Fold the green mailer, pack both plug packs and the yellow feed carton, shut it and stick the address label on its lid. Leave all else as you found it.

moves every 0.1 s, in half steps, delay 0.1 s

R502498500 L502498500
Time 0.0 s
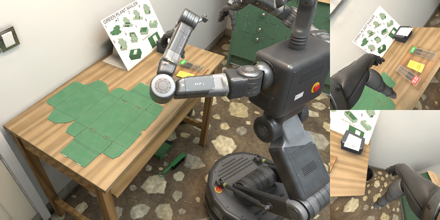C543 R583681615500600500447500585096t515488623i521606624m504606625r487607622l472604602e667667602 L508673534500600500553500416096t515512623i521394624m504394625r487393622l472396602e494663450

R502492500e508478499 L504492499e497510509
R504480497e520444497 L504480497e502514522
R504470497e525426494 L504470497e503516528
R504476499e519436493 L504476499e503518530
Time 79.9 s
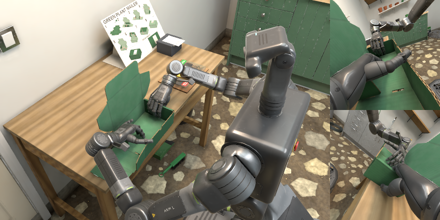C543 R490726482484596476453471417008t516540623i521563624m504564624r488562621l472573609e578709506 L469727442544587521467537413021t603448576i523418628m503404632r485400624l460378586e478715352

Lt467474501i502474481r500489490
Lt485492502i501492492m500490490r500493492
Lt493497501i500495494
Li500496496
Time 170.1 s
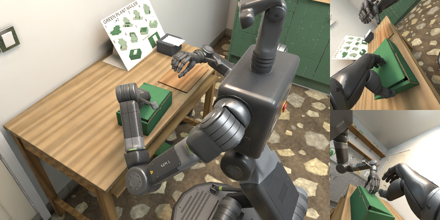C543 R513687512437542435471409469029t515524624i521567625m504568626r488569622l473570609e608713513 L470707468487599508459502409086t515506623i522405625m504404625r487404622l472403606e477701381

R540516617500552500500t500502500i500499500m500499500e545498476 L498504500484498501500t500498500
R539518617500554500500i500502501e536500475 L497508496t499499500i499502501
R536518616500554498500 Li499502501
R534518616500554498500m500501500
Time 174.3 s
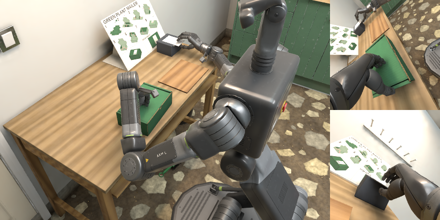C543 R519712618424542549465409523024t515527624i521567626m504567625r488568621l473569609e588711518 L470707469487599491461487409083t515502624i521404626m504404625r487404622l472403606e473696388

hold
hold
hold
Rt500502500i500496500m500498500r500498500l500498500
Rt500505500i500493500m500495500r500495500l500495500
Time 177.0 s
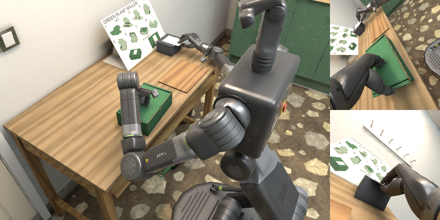C543 R520711618424542549465409523000t515539624i521551626m504552625r487550622l472549609e590711518 L470707469487599491461487409083t515502624i521404626m504404625r487404622l472403606e473696388

R505480495 L500486498t500489500i500509500m500510500r500509500l500508503
R511462492 L494476501502500498500t500487500i500511500m500512500r500512500l500509503
R516444487 L475468510505502493500t500487500i500511500m500512500r500512500l500510502
R522434484 L455466520506504489500t500495500i500510500m500505500r500505500
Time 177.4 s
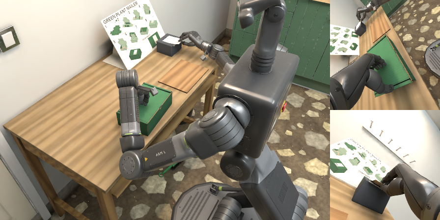C543 R521707617424542549464409523000t515540624i521551626m504552625r488549622l472549609e594711519 L469704469488599492461488409061t515491624i521414626m504415625r487415622l472412609e473695389

R522424484e558490508 L434464530509504482500t500497500i500504500m500505500r500505500l500504500
R521420480 L432468532509504482500t499500500m500501500l500503499
R522418466 L457478520506504489500t500489499i500505499m500504500
R514428443 L485490507t500498500i500502500m500502500l500501500
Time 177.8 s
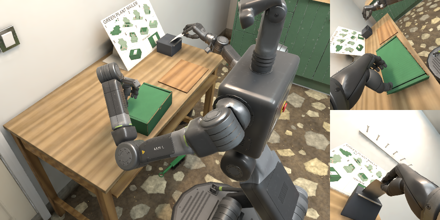C543 R525693614424543549464409523000t515540624i521551626m504552626r488547621l472549609e605709520 L458698475499600497458497409051t515486624i521421626m504420625r487421622l472419609e469689394

R494456416 Lt501492499i500505499m500503499
R474484395e571490476 Lt500503500i500499500m500501500
R462496387500498500500e580472490
R458496386e589438519
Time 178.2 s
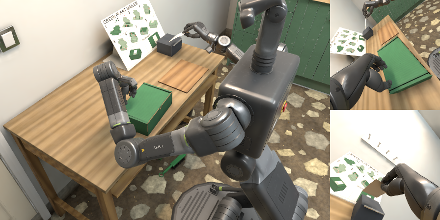C543 R523686597424543549464409523000t515540624i521551626m504552626r488547621l472549609e620707517 L457697476499600498457498410042t515481624i521424625m504423625r487421622l472419609e468688396

R458498384e578420539 L500500498
R460502385500498500500e550430540
R462502385
R462500387
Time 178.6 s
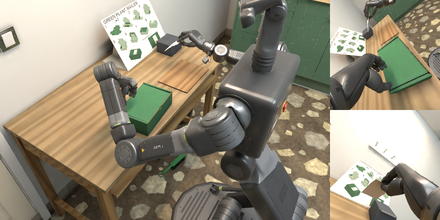C543 R515686575423542548464409522000t515540624i521551626m504552626r488547621l472549609e635693523 L457697476499600498457497410046t515483624i521423625m504423625r487421622l472419609e468688396

R460500385500498500500
R460498387
R460498387500498500500e465538488
R460498387500498500500e458550479
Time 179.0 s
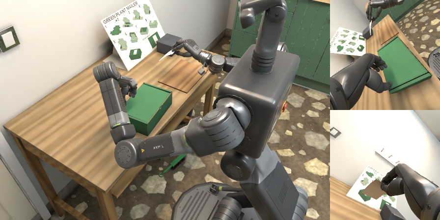C543 R508687552423542548464409522000t515540624i521551626m504552626r488547621l472549609e633692526 L457697476499600498457497410046t515483624i521423625m504423625r487421622l472419609e468688396

R460498385500496500500e450556470
R460500385
R460500385
R462500385500498500500
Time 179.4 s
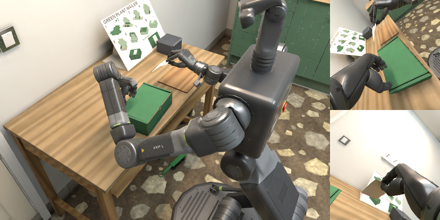C543 R500687530422542547464409522000t515540624i521551626m504552626r488547621l472549609e624703520 L457697476499600498457497410046t515483624i521423625m504423625r487421622l472419609e468688396

R462500385
R460498387500496500500
R460498387e436550422
R460500385t502512496m500496498
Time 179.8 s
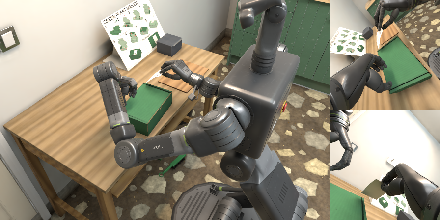C543 R493687508422542546463409521000t515540624i521551626m504552626r488547621l472549609e611715508 L457697476499600498457497410046t515483624i521423625m504423625r487421622l472419609e468688396

R462502387500498500500
R466500398
R479498439
R492498477
